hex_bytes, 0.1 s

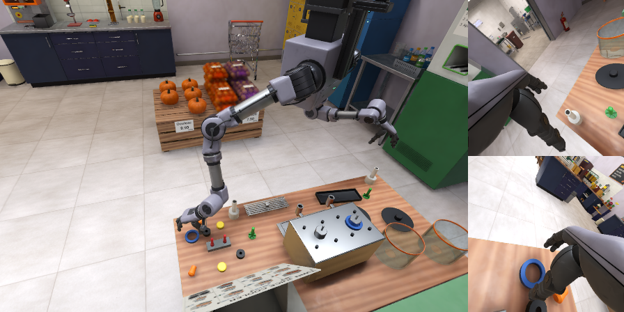R -172 969 617, 1 100 0, -97 0 22, 87, tips 15 -4 124, 25 98 126, 5 99 125, -11 40 66, -27 38 59. L 835 745 1030, 0 100 0, -98 0 19, 96, tips 15 12 123, 26 -105 124, 5 -106 125, -16 -106 122, -40 -102 103. Base. Camera 1038, 2 64 77, 100 -3 0

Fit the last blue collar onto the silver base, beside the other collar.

80080080880B7FB80316E800800800800800800800800800800800800800800800800800800800800800000800800800800800800800800800800800800800800800800800800
